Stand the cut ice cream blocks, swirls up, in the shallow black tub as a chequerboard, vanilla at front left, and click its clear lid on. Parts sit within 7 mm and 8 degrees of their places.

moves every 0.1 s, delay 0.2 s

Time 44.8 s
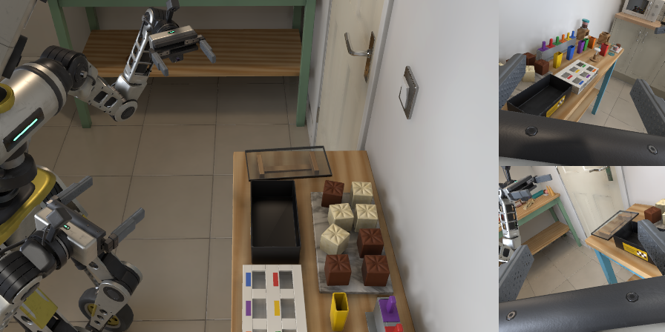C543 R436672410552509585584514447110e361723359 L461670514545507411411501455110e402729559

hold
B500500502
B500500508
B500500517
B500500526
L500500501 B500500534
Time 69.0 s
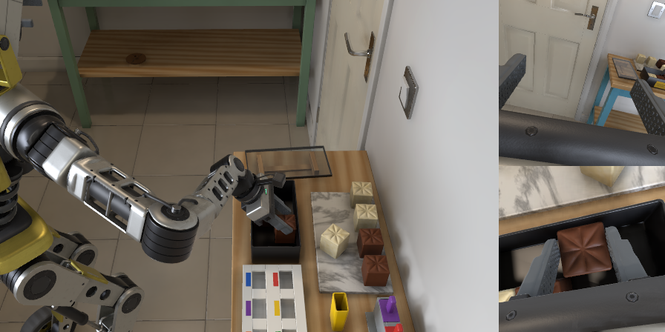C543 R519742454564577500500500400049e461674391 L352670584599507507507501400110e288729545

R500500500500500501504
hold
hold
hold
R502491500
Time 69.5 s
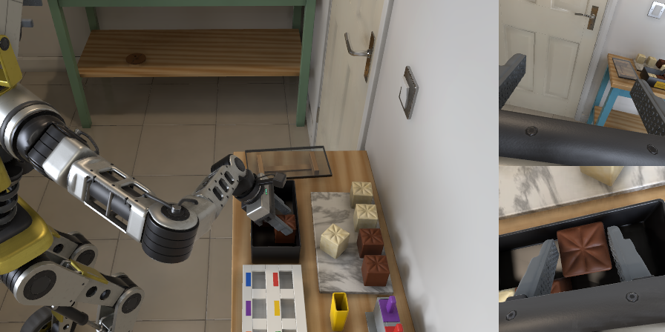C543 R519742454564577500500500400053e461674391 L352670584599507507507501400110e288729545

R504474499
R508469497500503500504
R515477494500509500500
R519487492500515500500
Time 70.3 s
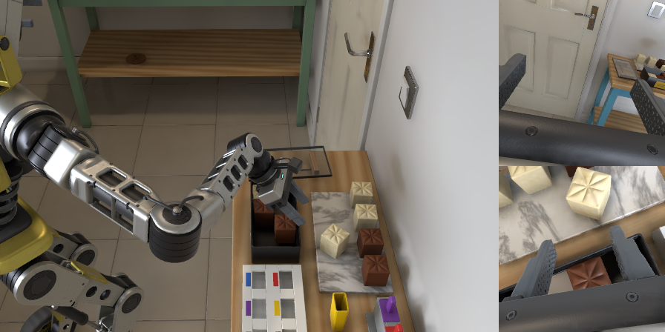C543 R529729450560578483473500404057e464679395 L352670584599507507507501400110e288729545

R521500491500519500500
R518501492500519500500
R516501492500519501500
R516501493500516501500
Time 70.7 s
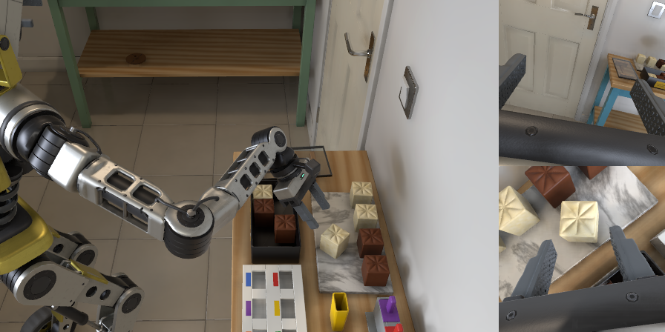C543 R538729446552578467446500416057e468687404 L352670584599507507507501400110e288729545

R518502493500510500500
R515503495500505499500
hold
R502500499
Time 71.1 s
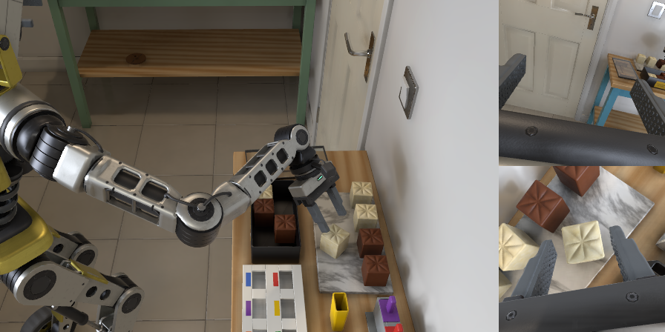C543 R545730443545579458432500426057e471691413 L352670583599507507507501400110e288729545

hold
R500500500
R501505499
R503515497
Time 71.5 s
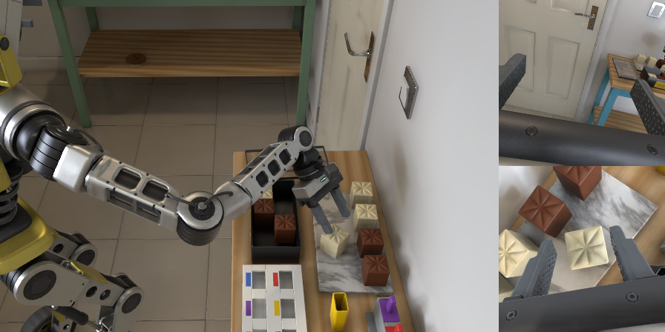C543 R546731443546579458433500426057e471691413 L352670584599507507507501400110e288729545

R504521497
R502520498
R501514499500499500497
R500507500
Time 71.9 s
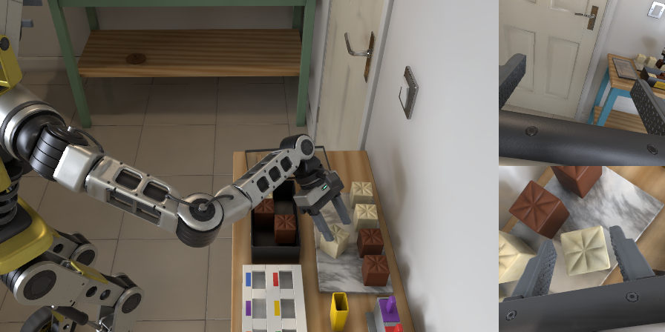C543 R547738442546579458432500426057e471693413 L352670584599507507507501400110e288729545

R500502500
hold
hold
R500500500500500500497
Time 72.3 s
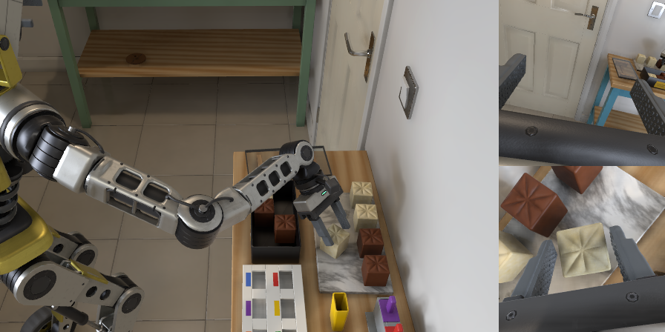C543 R547740441546579459433500426054e471694413 L352670584599507507507501400110e288729545

hold
R500500500500500500497
hold
R500500500500500500497
hold
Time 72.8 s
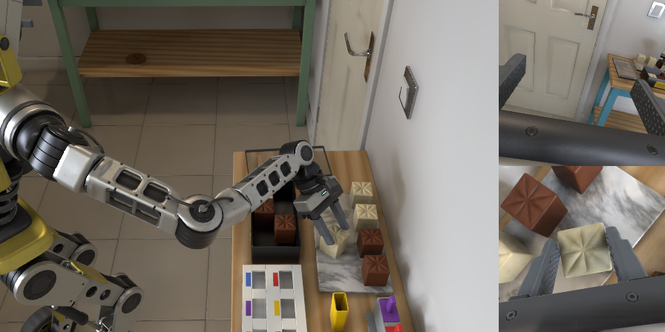C543 R547740441546579459433500426049e471694413 L352670584599507507507501400110e288729545

R500500500500500500497
R500491500
R500476500
R494464502
R485462504500497500500e500483488
R480469505500493500500
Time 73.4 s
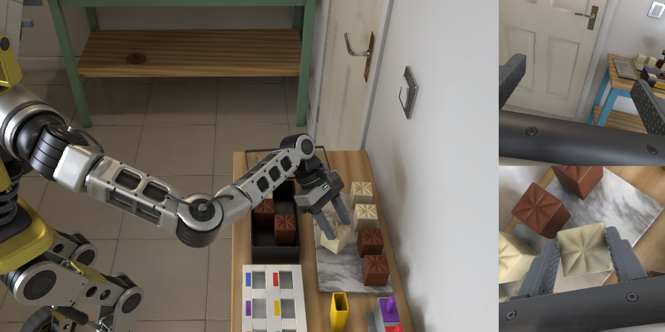C543 R546731442546579459433500426049e471691412 L352670583599507507507501400110e288729545

R479481506500487500500
R477490508500483500500
R473495509500482500500
R470498510500482501500
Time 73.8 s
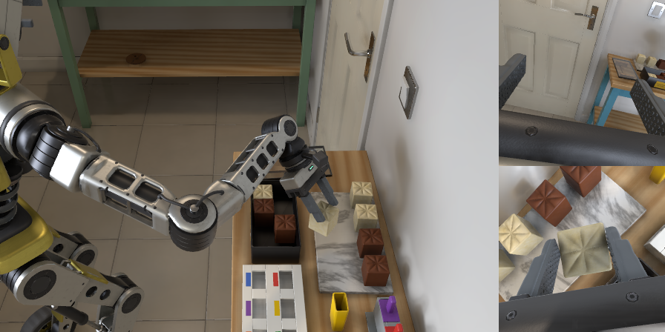C543 R537721445553578468448500415049e468683402 L352670584599507507507501400110e288729545

R469499510500482501500
R469500510500482500500
R470502510500482500500
R471503509500483501500
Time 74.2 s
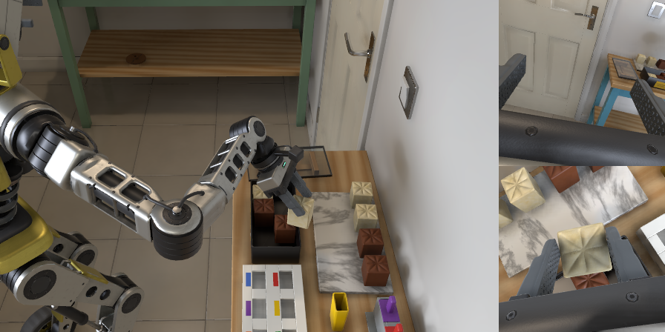C543 R523720449560578483473500404049e462674392 L352670584599507507507501400110e288729545

R472503509500484501500
R474504508500487500500
R476507507500492500500
R482507505
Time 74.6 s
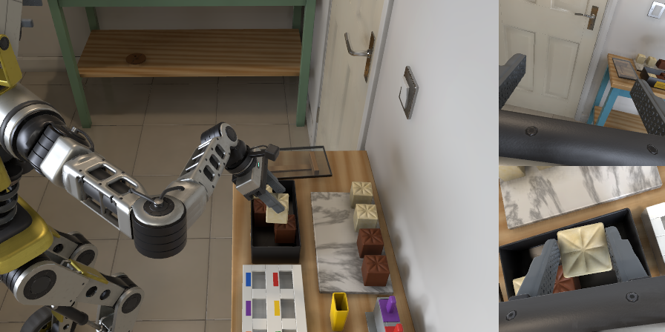C543 R510722454562578498498500400049e457665386 L352670583599507507507501400110e288729545

R492504502500499501500
hold
hold
R500499500
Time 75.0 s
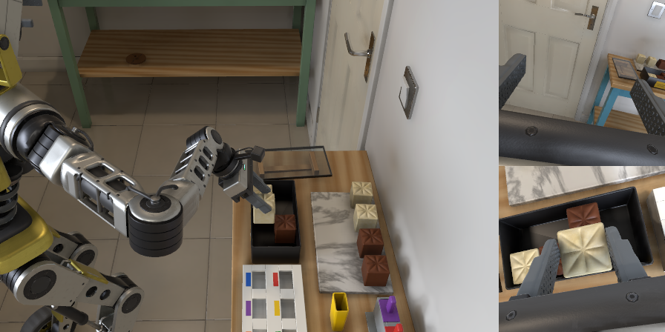C543 R506724455561579500500500400049e457664386 L352670584599507507507501400110e288729545

R500506500
R499519500500500499500
R499528500
R500529500
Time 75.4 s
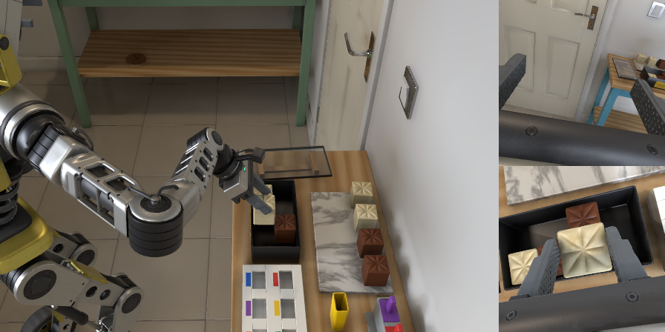C543 R506727455562579500500500400049e458665387 L352670584599507507507501400110e288729545

R500523500
R500517500
R500510500
hold
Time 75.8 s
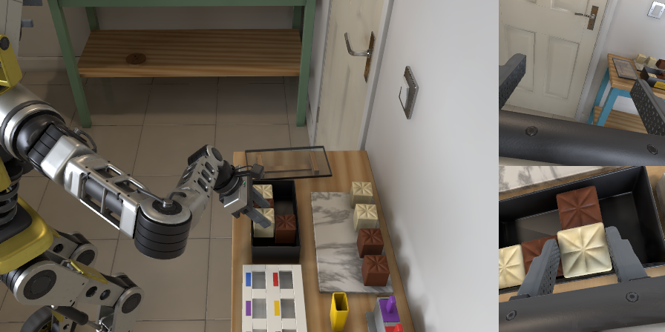C543 R506738455562578500500500400049e459669388 L352670584599507507507501400110e288729545

hold
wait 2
R500500500500499500504
hold
R500500500500500500500
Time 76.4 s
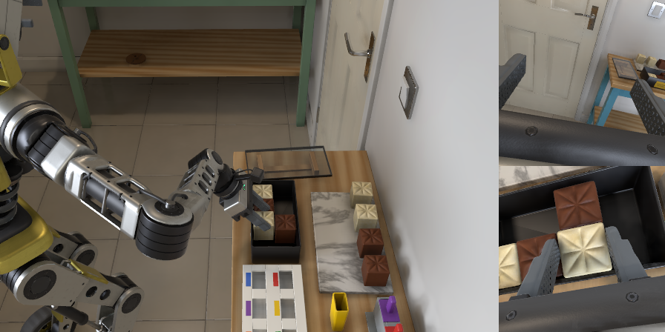C543 R506739455562578500500500400052e460670388 L352670584599507507507501400110e288729545

hold
R501498500
R505487500
R513476501500500500504
R527477503500501500500
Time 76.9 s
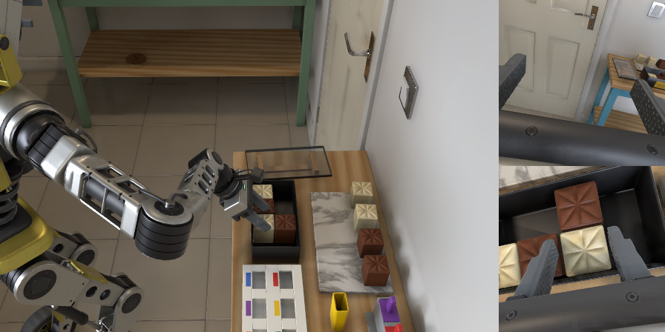C543 R506738455562579500500500400053e459669388 L352670584599507507507501400110e288729545

R540484505500502499500
R546492506500502499500
R548497505
R548499505500501499500
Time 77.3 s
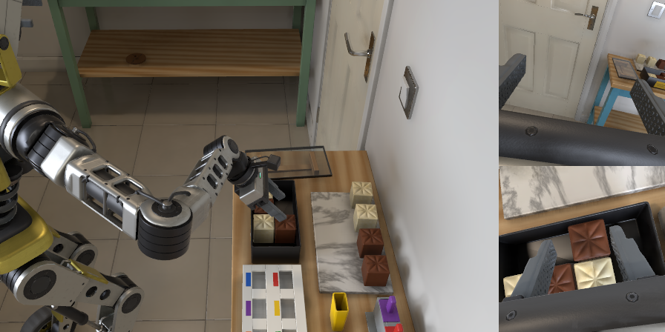C543 R520729456563578499498500400057e462674391 L352670584599507507507501400110e288729545

R549500506500502498500
R549500506500502498500
R548500506500502498500e513518530
R548500505500502498500
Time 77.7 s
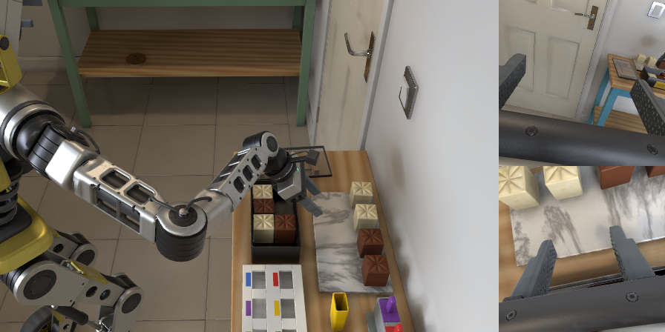C543 R544729458563577497496500400057e467685401 L352670584599507507507501400110e288729545

R546500506500501498500
R537502505
R527502503
R514501501
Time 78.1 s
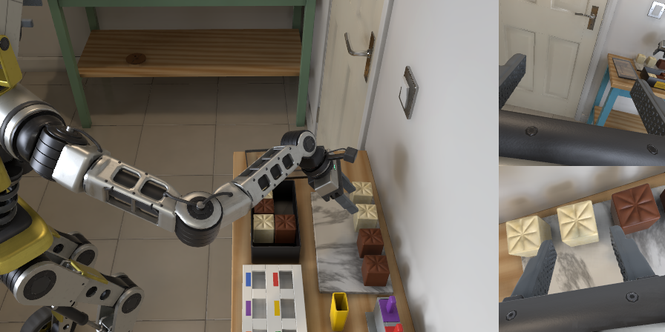C543 R562729460564577496494500400057e473690416 L352670584599507507507501400110e288729545

R505500500
R501500500500501499500
hold
hold
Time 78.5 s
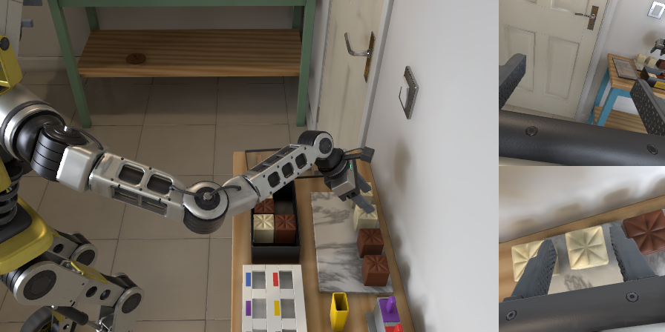C543 R567730461565576496494500400057e474691420 L352670583599507507507501400110e288729545

R502511500499499500500
R505521500
R505523500
R503518500500500500497
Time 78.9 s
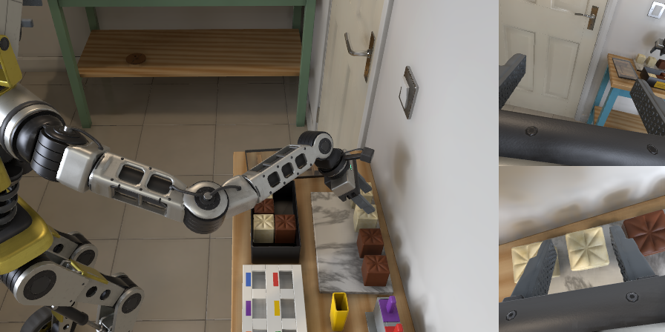C543 R567733461565576496494499400057e473692421 L352670583599507507507501400110e288730545

R501510500
R500504500500500500497
hold
R500501500500500500497
